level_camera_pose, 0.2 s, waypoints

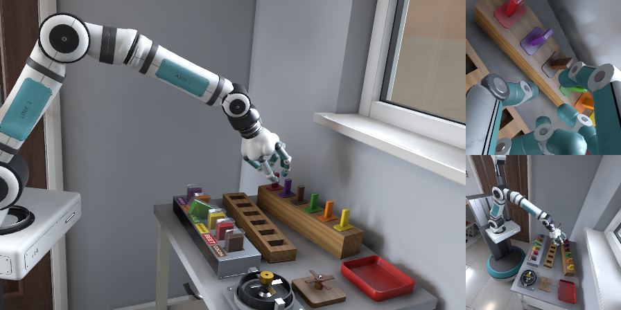R 149 395 1136, 51 81 27, 49 -1 -87, 31, tips 0 -23 146, 37 -12 147, 14 19 147, -14 19 147, 20 7 93. Base. Camera 559, 2 30 95, 100 -8 0
R537599534551581527549499413031t500500500i500500500m500500500r500500500l500500500 B500500500

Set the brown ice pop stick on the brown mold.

R549599539552581526547498412031r500500501l500500501 B499501500
